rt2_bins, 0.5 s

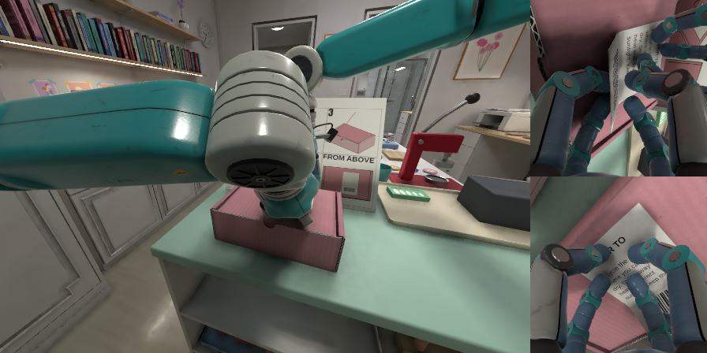R 496 -103 88, 0 0 -100, -91 41 0, 25, tips 0 -19 123, 19 0 123, 0 19 123, -19 0 123. L 429 -83 96, 64 -30 -70, 75 43 50, 19, tips 0 16 123, 14 0 122, 0 -16 122, -16 0 122. Base. Head -6 24. Camera 167 -10 266, 91 -9 -41, -10 -100 0

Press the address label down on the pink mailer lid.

0 128 127 128 128 128 128 197 128 127 128 129 128 129 128 128 129 128 128 128 128 128 131 128 128 128 210 128 128 128 131 128 128 128 128 128 128 128 128 128 128 128 128 128
